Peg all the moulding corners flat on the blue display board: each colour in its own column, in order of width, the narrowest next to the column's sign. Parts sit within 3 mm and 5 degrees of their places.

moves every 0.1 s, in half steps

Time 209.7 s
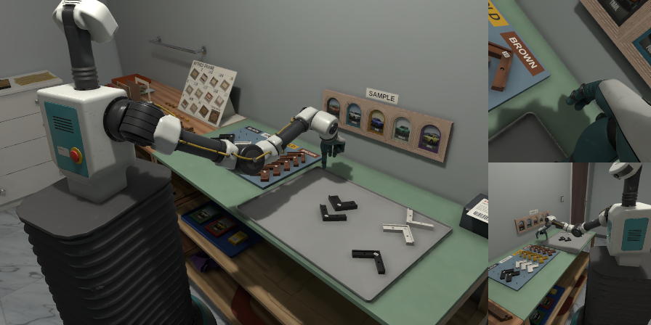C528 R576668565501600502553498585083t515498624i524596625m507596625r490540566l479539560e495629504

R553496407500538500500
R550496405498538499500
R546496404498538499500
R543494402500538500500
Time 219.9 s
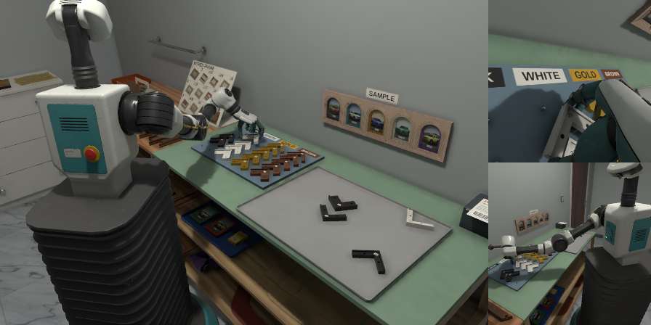C528 R501671641503600500599497490069t515505625i524589625m507589625r490542556l478542551e447626568

R498496496
hold
hold
R498502499
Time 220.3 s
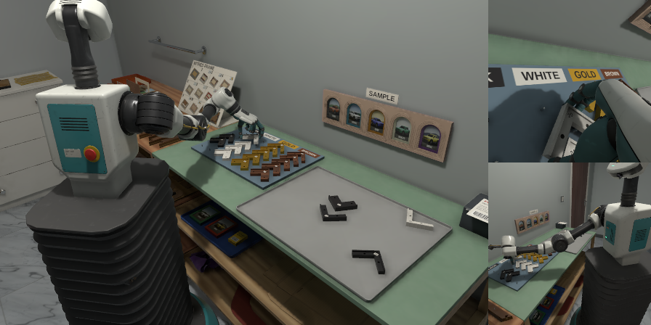C528 R501671641503600500599497490069t515505625i524589625m507589625r490542556l478542551e447626567

R498510499500500503500
R498514499
R500512497
R497512498
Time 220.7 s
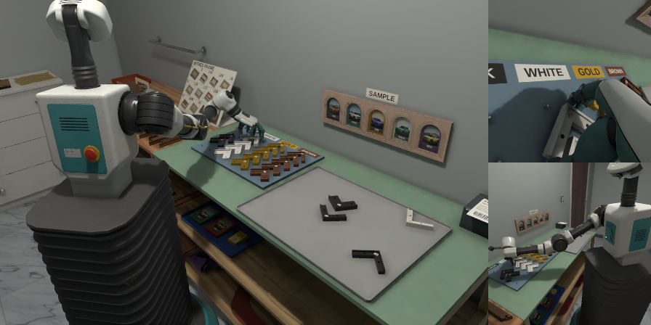C528 R501674641501600500599499490069t515505625i524589625m507589625r490542556l478542551e447626568

R497514498
R497510498
hold
R498500496
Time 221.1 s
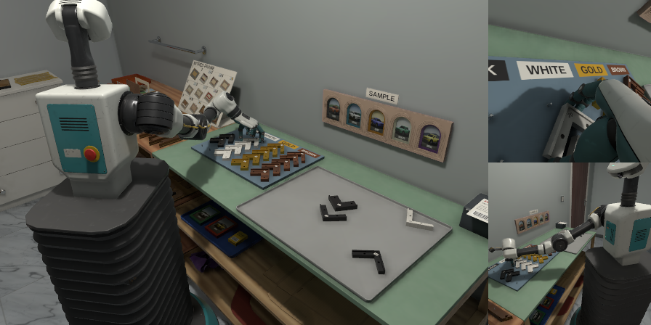C528 R501676641502600500599498490069t515505625i524589625m507589625r490542556l478542551e447626568

hold
hold
R498504496
R498508496
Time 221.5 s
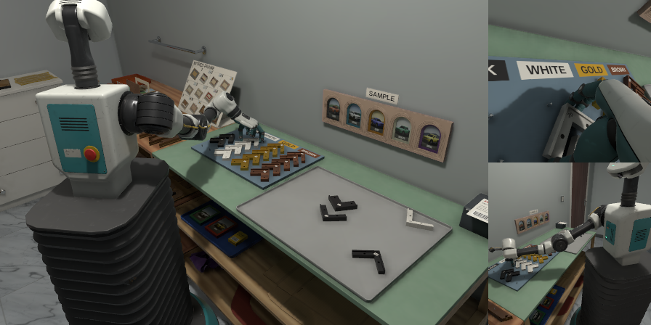C528 R501677641502600500599498490069t515505625i524589625m507589625r490542556l478542551e447626568

R498510496
R498512496
hold
hold
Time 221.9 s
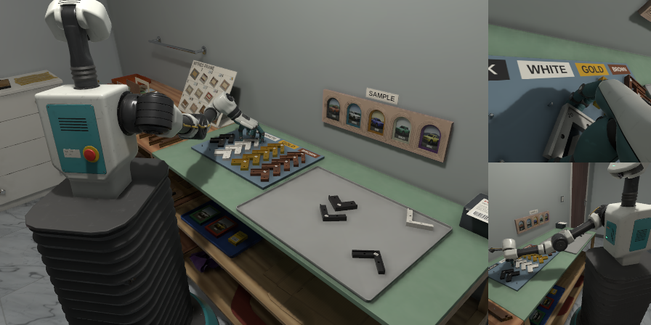C528 R501677641502600500599498490069t515505624i524589625m507589625r490542556l478542551e448625568

R498506496t502528497i499485500m500486499r500501500
R496500495t501510500i499495500m500495500r500501500
R496498495t500499500i500501500m500501500r500499500
Rt500497500i500503500m500503500r500499500
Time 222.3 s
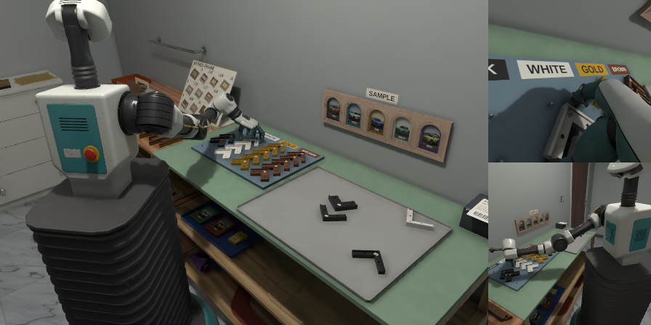C528 R501677641502600500599498489071t515503624i524590625m507590625r490543556l478542551e447626568

R495496496t500496500i500505500m500505500
R495492496t500493500i500507500m500507500r500499504l500500503
R497480498i500504500m500504500l500499503
R498466499t500498500r500499507l501498506
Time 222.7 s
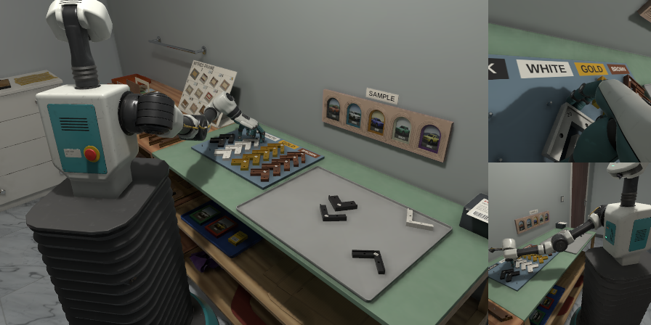C528 R501676641501600500599499490085t515496624i524596625m507596625r490541559l478541553e447626567

R498454499t500501500l500499503
R497452498r500500504l500500503
R498468496l500500502
R497484498r500500502
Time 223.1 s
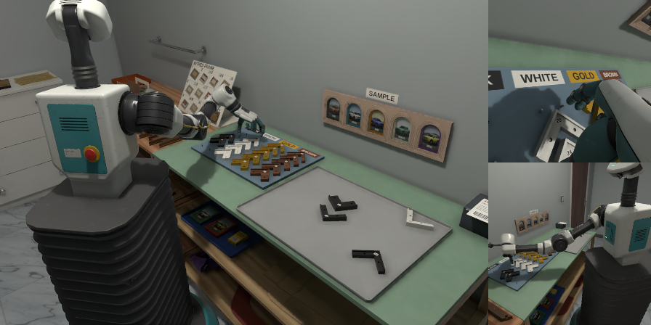C528 R501668641502600500599498490084t515497624i524596625m507596625r490541565l478540558e447626568

hold
R498496499l501500501
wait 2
R517496481500506500500t500506500i500494500m499494500l500499501
R536496462500514500500t500512500i500488500m499488500
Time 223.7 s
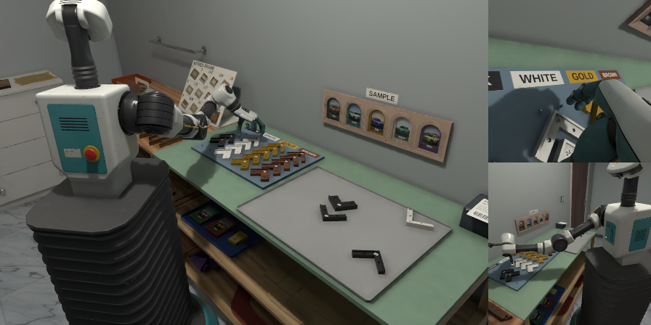C528 R502668640502600500599498488081t516499624i524594625m507595625r490540566l479539559e448626567

R559496439500520500500t499512500i500488500m500488500
R572496426500524500500t499511500i500488500m500488500
R579496417498526499500t500511500i500489500m500489500
R576496414498526499500t500509500i500495500m500495500
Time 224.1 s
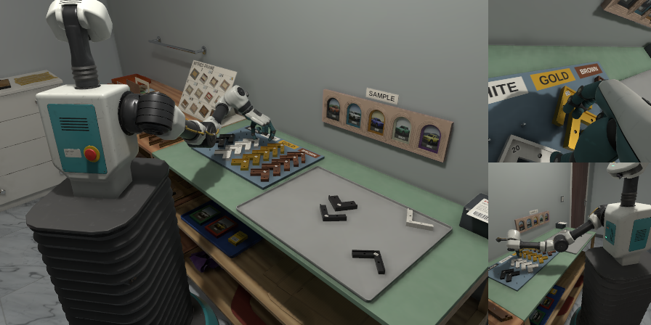C528 R516668626501600499596498473049t515514625i524578625m506579625r490540566l479539560e456632561

R571496414498524499500t500502500i500496500m500496500
R571496411500524500500t500498500i500499500m501500500
R568496411500524500500t501505499i499496499m500496499r500500499l500500499
R571496408498524499500t500503500i500499500m500499500r500499500l500501500
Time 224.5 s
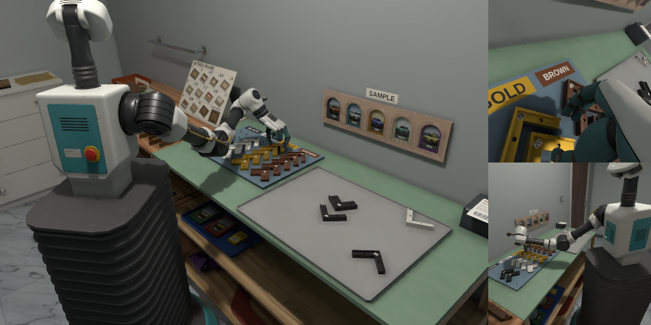C528 R531668609501600499590498457042t515517624i524574625m507575625r490540566l479539560e467638552

R568496408498522499500t500507499i500496500m500497500r500500499l500500499
R566496407498522499500t500499500i500501500m500501500r500500501l501500500
R565496406500524500500m500501500
R565496406500524500500i500502500l500500501
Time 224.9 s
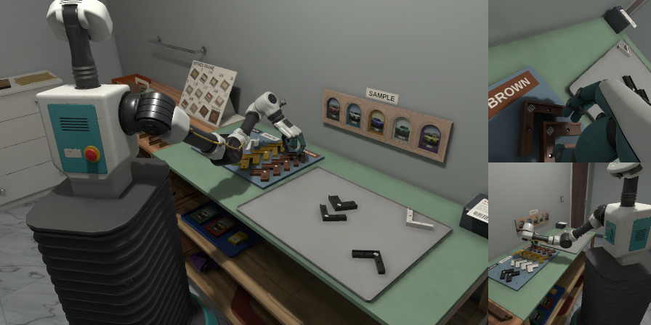C528 R545668590502600498582498443038t515520624i524573625m507574625r490540566l479539559e479640540

R565496406500522500500
R563496407498522499500
R565496406498522499500r500500499
R563496405500522497500
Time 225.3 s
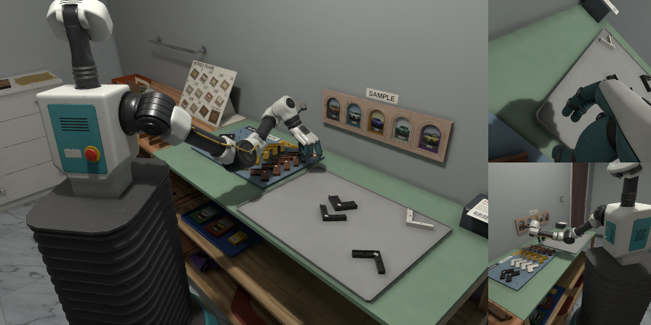C528 R559668571502600498572497430040t515519624i524574625m507575625r490540567l479539560e490638528

R559496404501524498500
R558494401500524500500
R551494401500524500500
R548496395498526499500
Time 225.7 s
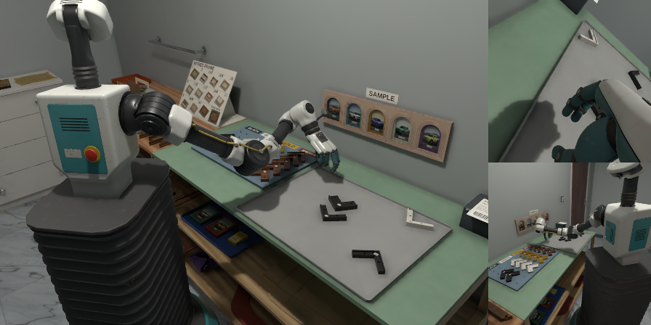C528 R571668552502600498559498419040t515519624i524574625m507575625r490540566l479539560e500633514

R538496391498530499500
R531494390500532500500
R522494393500536500500
R516494394498538499500
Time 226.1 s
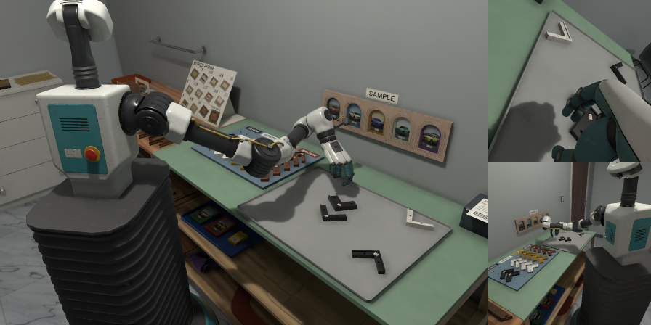C528 R578668530502600498539497408040t515519624i524574625m507575625r490540566l479539560e508624498

R509496403497540500500
R504496410497538500500
R500502427499532502500
R500506444500524500500
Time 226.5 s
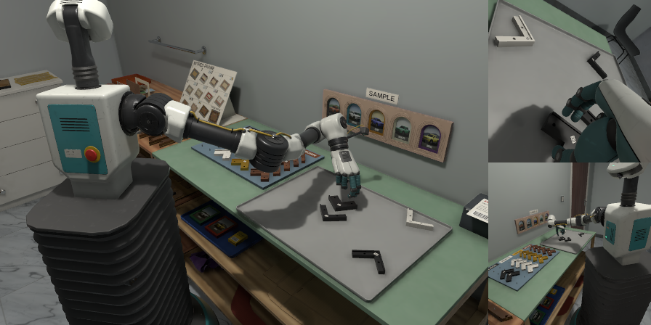C528 R580669512501600496515496401040t515519624i524574625m507575625r490540566l479539560e512614488

R497508468500514500500
R495506486500506500500
hold
R494498498
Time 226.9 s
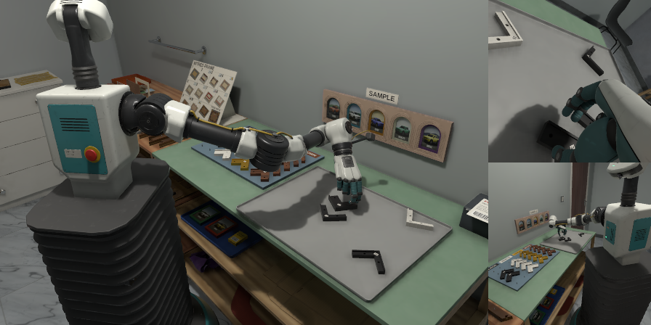C528 R581671508500600496508496400040t515519624i524574625m507575625r490540566l479539560e512614488

hold
hold
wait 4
R494506498500498500500
R496516499500496500500
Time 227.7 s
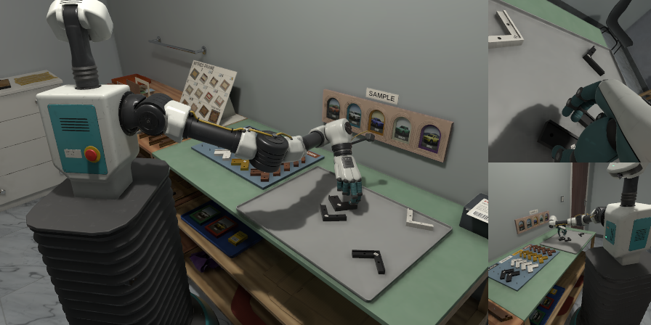C528 R581672508500600496509496400040t515519624i524574625m507575625r490540566l479539560e512614488

R496520499
R497520498
R496518499
R494516498t500505500i500496500m500496500
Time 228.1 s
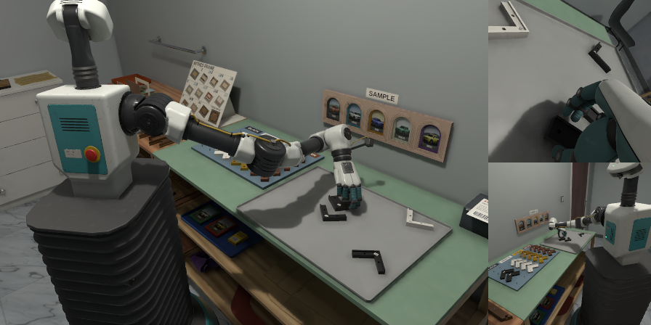C528 R581677508500600496510496401040t515519624i524574625m507574625r490540566l479539560e510619491

R496508499
R495504496i500496500m500496500
Rt500503500i500496500m500496500
Rt500503500i500496500m500496500
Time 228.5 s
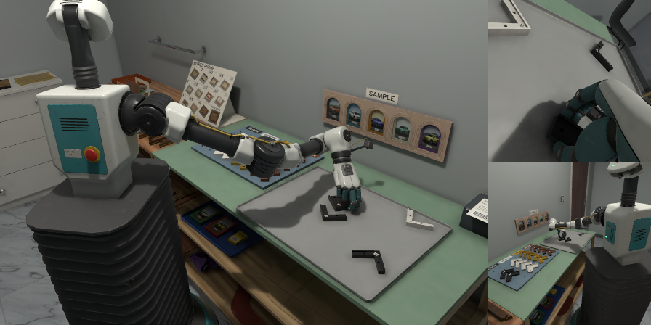C528 R581679508500600496510496401030t515524624i524568625m507569625r490540566l479539560e509621492

Rt500499500i500499500m500496500
Rt500506499i500498499m500498499l500500499
Rt501519495i499492498m499493497r500500498l501500498
Rt503531489i498486496m499488495r500500497l501500497
Rt503532488i498484495m499486494r500500497
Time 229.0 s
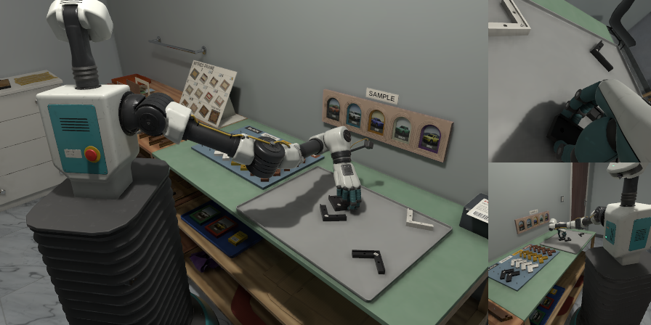C528 R581679508500600496510496401027t515526624i524568625m506568625r490540564l479539558e509621492

Ri498483495m500484494r500500497l501500497
Rr500500497
R496488499r500500497l500500498
R496478499t503531488r500500497l500500498
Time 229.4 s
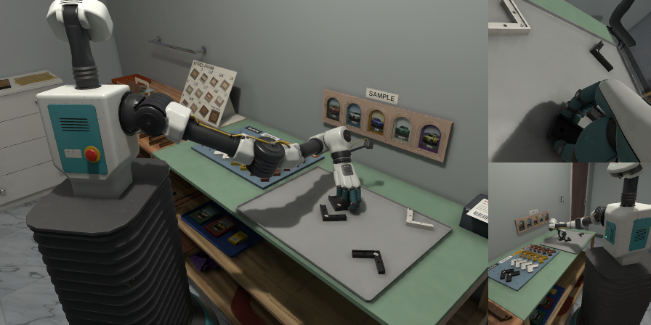C528 R581678508500600496510496401026t515526624i524567625m507567625r491540560l479539555e509621492

R497458498
R496440495r500501498l500501498
R495442496
R494464498
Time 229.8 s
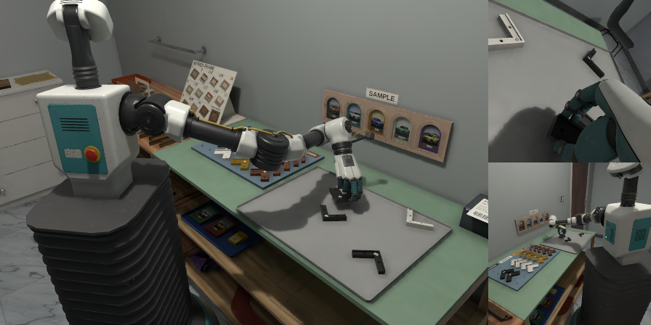C528 R581669508501600496510496401026t515526624i524567625m507567625r491541558l479540553e512612487

R494488498500500500500r499501499l500501499
hold
hold
Rr500501499l500501499 B499500501
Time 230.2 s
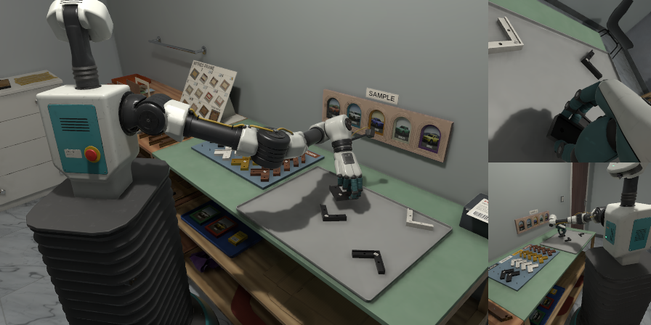C528 R581668508501600496510496401026t515526624i524567625m507567625r490541557l478541552e513611487

B494498510
B485495525
B474491543
B465488557
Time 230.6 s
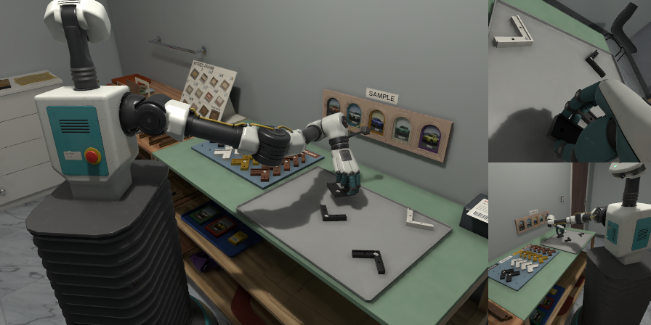C528 R581668516501600495516495401026t515526624i524567625m507567625r490542556l478542551e514611489

B459486565
B457485569
B461486564
B467488555
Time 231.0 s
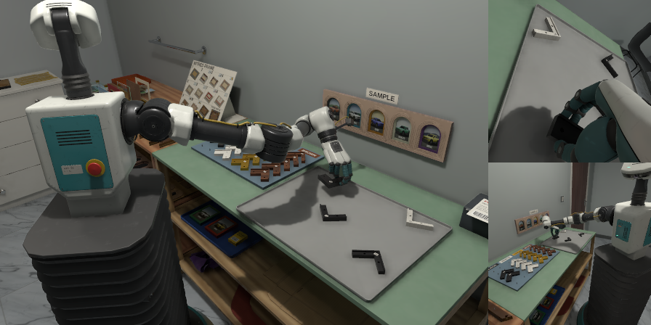C528 R577668533502600496535496406026t515526624i524567625m507567625r490542556l478542551e516611495

B477491539
B488495521
hold
hold
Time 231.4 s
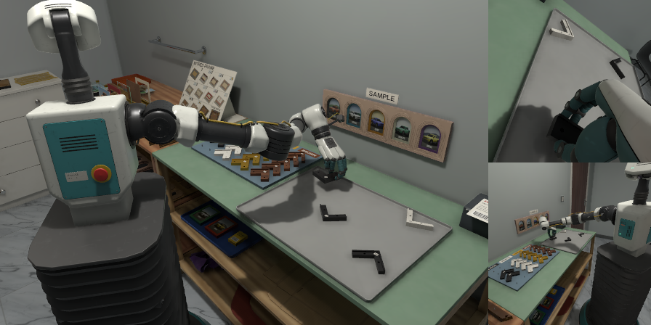C528 R575668541502600496542496409026t515526624i524567625m507567625r490542556l478542551e517611498

R494494498
hold
hold
hold
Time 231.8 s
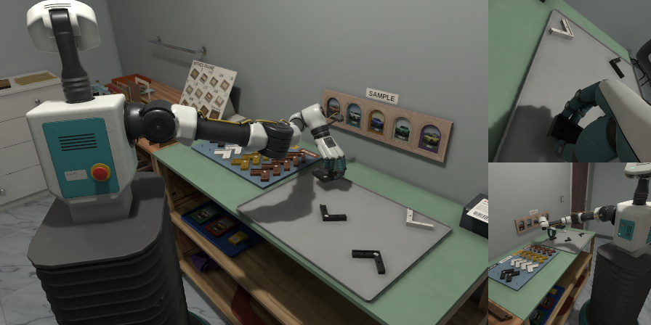C528 R574668541502600496542496409026t515526624i524567625m507567625r490542556l478542551e517610498

hold
hold
R486494512500492500500
R474494528500482500500
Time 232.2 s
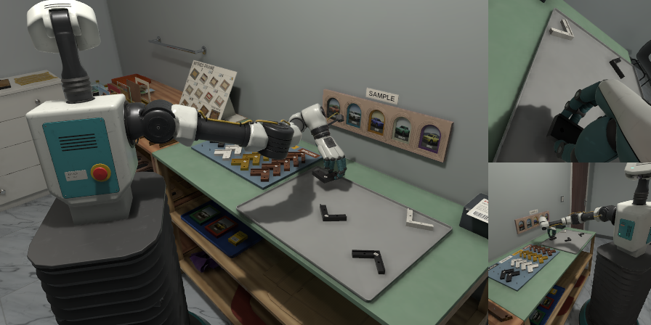C528 R574668542502600496543496410026t515526624i524567625m507567625r490542556l478542551e517611498

R460496545500470500500
R455496556500462500500t504531488i498484495r500501500
R451496561500460500500
R451496561500460500500
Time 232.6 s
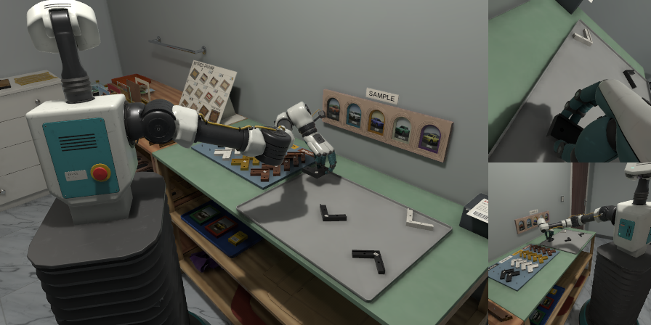C528 R566668553503600496563495423026t516526624i524567625m507567625r490543556l478542551e514617499

R449496557500460500500
R447496555503460500500
R443496555503460500500
R440498555502460501500
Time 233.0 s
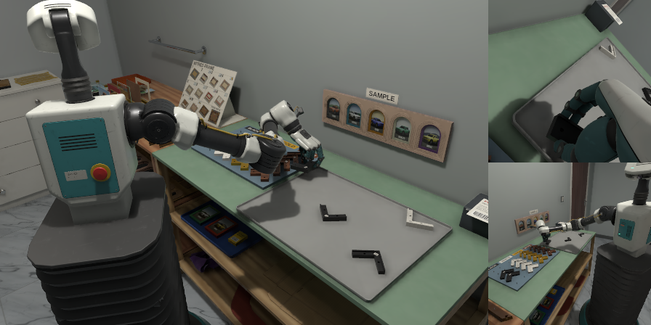C528 R556668565504600498582495444026t516526624i524567625m507567625r490543556l478542551e510624501

R437498553500460500500
R437498553500458500500
R437496553500458500500
R438496551502460501500
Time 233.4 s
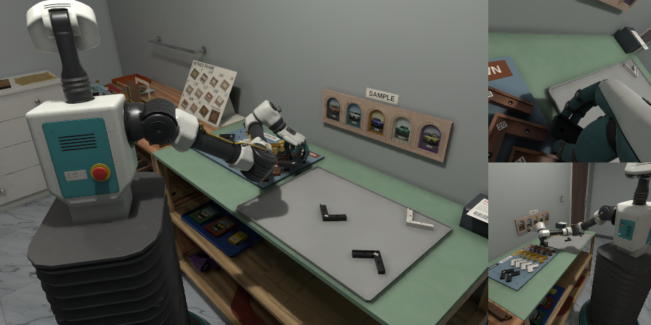C528 R543668576504600498595495470026t516526624i524567625m507567625r490543556l478542551e503633505

R435498551502460501500
R435498548500460500500
R434496550500460500500
R430496552500460500500
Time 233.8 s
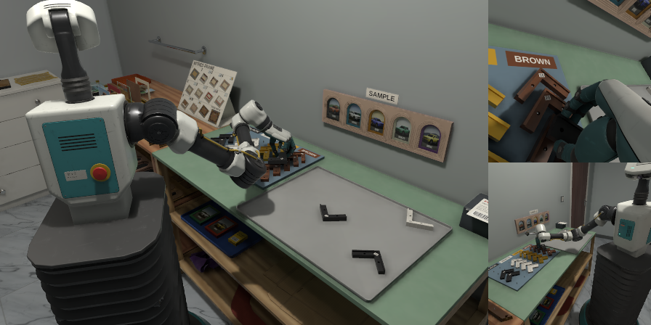C528 R530668587504600499600496498026t516526624i524567625m507567625r490543556l478542551e494641509

R430496552503460500500
R428498551502460501500
R428496548502460501500
R427496550500458500500
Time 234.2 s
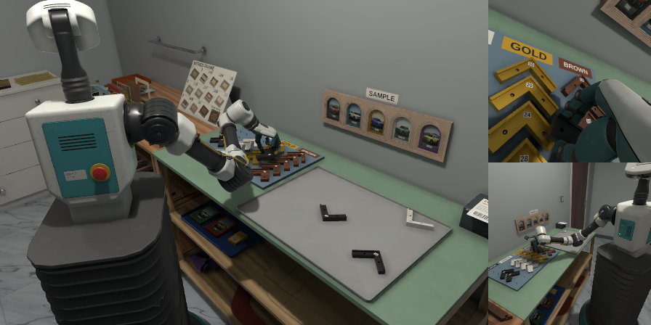C528 R516668598504600501597496526026t516526624i524567625m507567625r490543556l478542551e484647514

R425496548500458500500
R423496552502458501500
R421496550502460501500
R422496549502460501500
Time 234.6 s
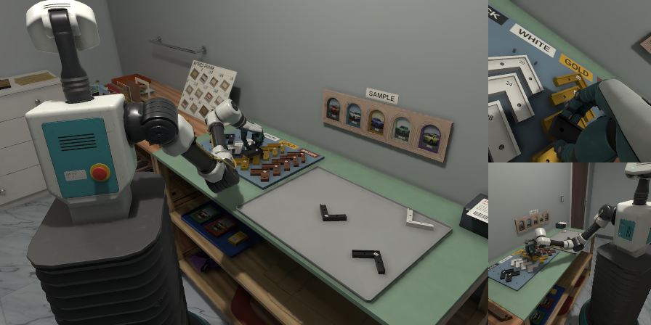C528 R500668609503600502585496553026t516526624i524567625m507567625r490543556l478542551e472651520

R421496548501460498500
R418498548501460498500
R415496548502460501500
R415496548502460501500
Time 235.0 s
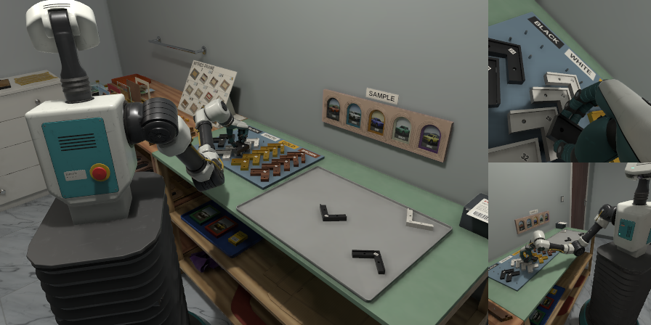C528 R484668619503600503567496574026t516526624i524567625m507567625r490543556l478542551e460653525

R412496549502460501500
R412498546500460500500
R412496546500460500500
R412496546500460500500
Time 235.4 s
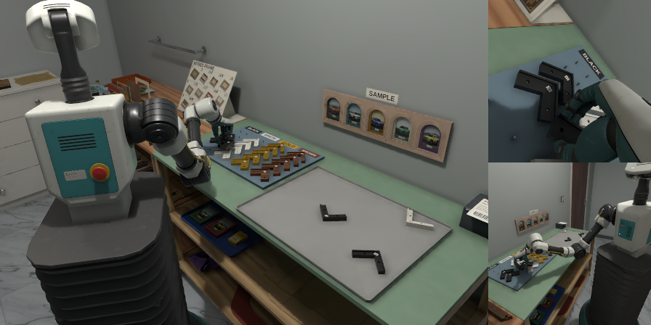C528 R466668629502600503543496590026t516526624i524567625m507567625r490543556l478542551e449651531

R410496545502460501500
R413496541502460501500
R426502534503466500500
R443508525503476500500
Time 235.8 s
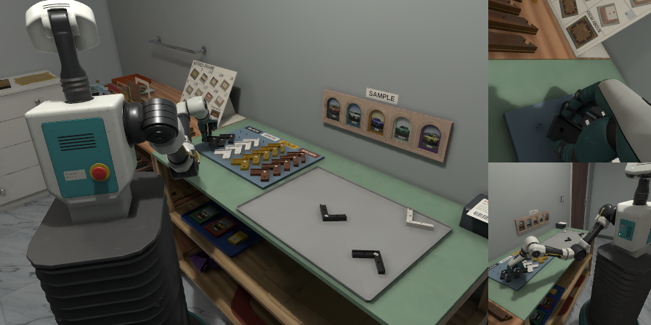C528 R449669638501600504517496598026t516526624i524567625m507567625r490543556l478542551e440647537

R467510513500486500500
R489506504
R498502499
hold
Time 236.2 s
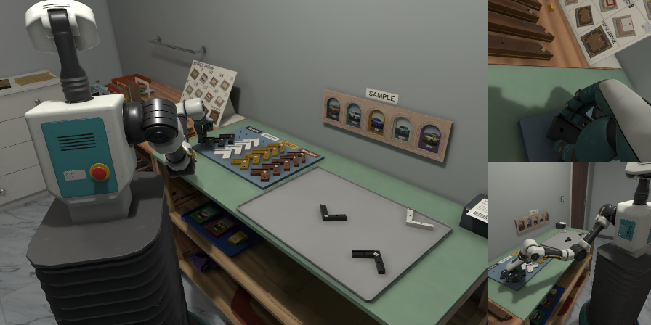C528 R445671640501600504511496599026t516526624i524567625m507567625r490543556l478542551e438646538

hold
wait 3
R501496498
hold
hold
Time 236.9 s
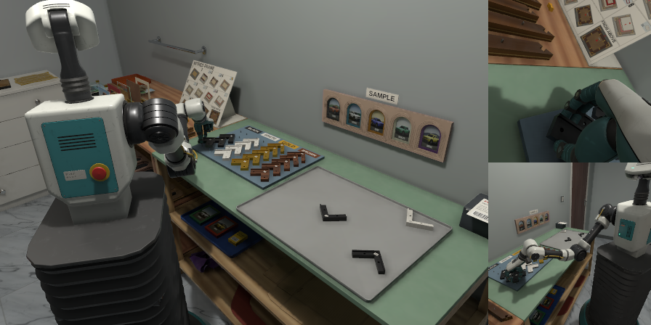C528 R446671640501600504511496599026t516526624i524567625m507567625r490543556l478542551e438647538

R498496499
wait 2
R500502497
R501508496501500498500
R501512496
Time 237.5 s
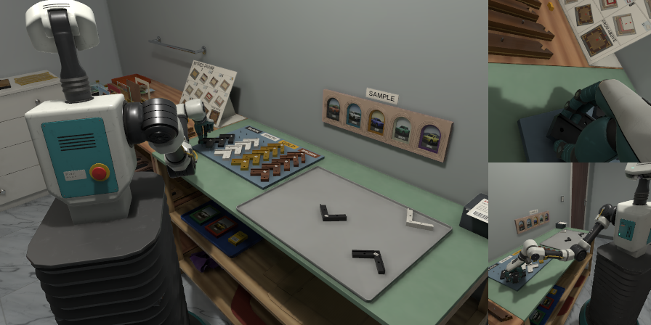C528 R446672640501600504511496599026t516526624i524567625m507567625r490543556l478542551e438647537

R500512497
R498514499
R500514497
R500508497
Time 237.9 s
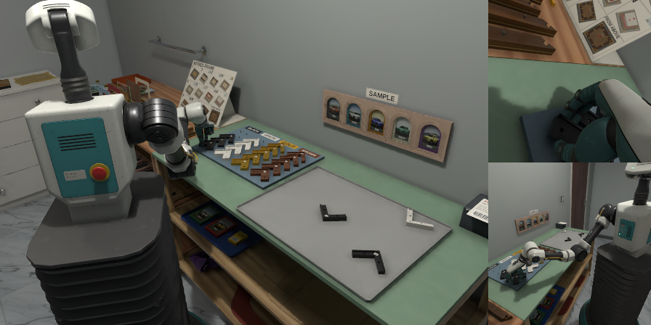C528 R446675640501600504511495599026t516526624i524567625m507567625r490543556l478542551e438648537

hold
hold
hold
hold
R498502499
